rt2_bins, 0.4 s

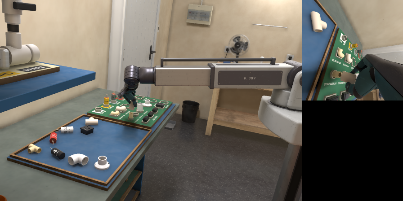R 733 -147 921, -42 -35 -84, 66 -75 -1, 6, tips 15 28 122, 16 65 123, 7 32 70, -8 29 64, -17 31 57. Base. Camera 622 1097 1337, 1 -95 -30, -99 -5 11

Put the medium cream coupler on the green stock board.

0 120 80 103 96 163 135 255 128 128 128 128 128 128 128 128 128 128 128 128 128 128 128 128 128 128
